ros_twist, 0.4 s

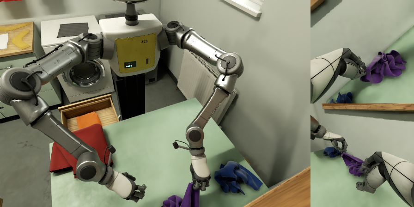R 697 -196 990, -13 46 -88, 91 40 8, 37, tips 14 25 134, 25 78 135, 6 78 135, -11 77 131. L 777 51 943, 19 -3 -98, -97 13 -19, 0, tips 19 -52 133, 26 -66 137, 6 -65 132, -11 -61 131. Base. Camera 913 -241 1748, -60 28 -75, 38 92 5

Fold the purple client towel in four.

right_twist: {linear: {x: -0.020, y: 0.016, z: 0.016}, angular: {x: 0.26, y: 0.14, z: -0.09}}
right_gripper: {position: 0.027}
right_thumb: {thumb_x: 0.001, thumb_y: -0.016, thumb_z: 0.002}
right_index: {index_x: 0.001, index_y: 0.000, index_z: 0.001}
right_middle: {middle_x: 0.000, middle_y: -0.002, middle_z: 0.000}
right_ring: {ring_x: 0.000, ring_y: 0.000, ring_z: 0.000}
left_twist: {linear: {x: -0.056, y: 0.023, z: 0.126}, angular: {x: -0.03, y: -0.09, z: -0.14}}
left_gripper: {position: 0.000}
left_thumb: {thumb_x: 0.000, thumb_y: 0.000, thumb_z: 0.000}
left_index: {index_x: 0.000, index_y: 0.000, index_z: 0.000}
left_middle: {middle_x: 0.000, middle_y: 0.000, middle_z: 0.000}
left_ring: {ring_x: 0.000, ring_y: 0.000, ring_z: 0.000}
cmd_vel: {linear: {x: 0.000, y: 0.000}, angular: {z: 0.000}}
